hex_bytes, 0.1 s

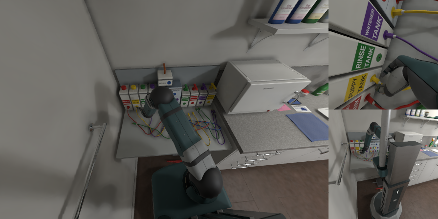R -227 740 650, -81 21 54, 43 85 32, 14, tips 14 27 124, 15 68 125, 6 45 67. Base. Head -10 49. Camera 1661, 0 76 65, 100 0 0

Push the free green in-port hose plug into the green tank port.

7C97C67AD8127316BCDCB800800800800800800800800800800800800800800
